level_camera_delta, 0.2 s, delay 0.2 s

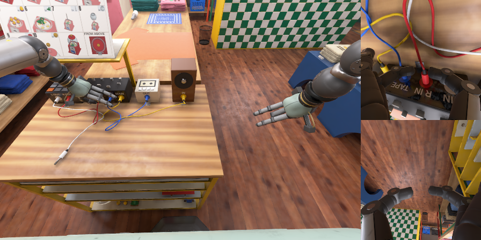R 406 441 380, 11 94 31, -99 12 -1, 25, tips 0 -22 128, 23 102 129, 0 20 131, -23 102 129. L -399 497 526, 33 93 16, -94 30 18, 21, tips 0 21 128, 23 -86 141, 0 -18 130, -23 -90 139. Base. Camera 541, 0 77 64, 100 0 0

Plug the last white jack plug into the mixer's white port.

R500500499t500500500i500500500m500500500r500500500 L504472467513533521503t500501500i500485489m500497500r500488491 B500500500
